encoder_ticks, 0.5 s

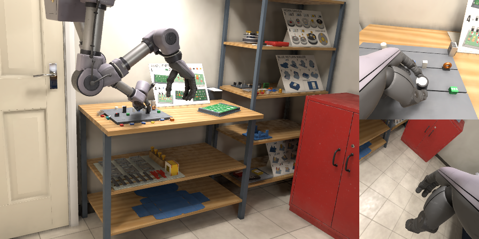R joints -15 3 140 0 -100 0, 313 -288 283, -21 -5 -98, 98 0 -21, 60, tips 15 9 125, 24 84 126, 5 84 125, -14 85 122, -36 84 110. L joints 13 1 43 -58 -51 160, 508 392 44, 60 13 -79, 32 -95 8, 9, tips 14 -31 124, 22 -64 125, 5 -45 63, -12 -43 56, -28 -40 51. Torso joints 659. Base. Camera -358 -1441 564, 49 83 -27, 87 -50 6
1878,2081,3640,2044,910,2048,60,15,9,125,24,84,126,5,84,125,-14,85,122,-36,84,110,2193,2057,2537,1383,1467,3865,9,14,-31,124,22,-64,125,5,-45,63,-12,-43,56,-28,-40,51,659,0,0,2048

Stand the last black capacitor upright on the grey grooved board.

1879,2078,3640,2043,911,2046,60,15,9,125,24,84,126,5,84,125,-15,86,122,-36,84,110,2197,2057,2524,1377,1473,3876,0,17,-45,119,21,-48,120,5,-45,63,-12,-43,56,-28,-40,51,659,0,0,2048
